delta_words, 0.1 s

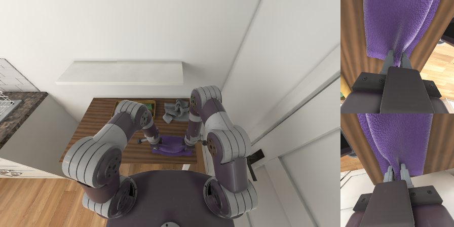R 115 808 341, -3 99 11, 0 -11 99, 21. L -93 805 347, 3 99 10, -1 10 -100, 24. Base. Head 0 52. Camera 845, 0 79 61, 100 0 0

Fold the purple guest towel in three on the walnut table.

R up 2 away 1 close 7 L up 2 away 1 tipaway 0 close 8 B500500500
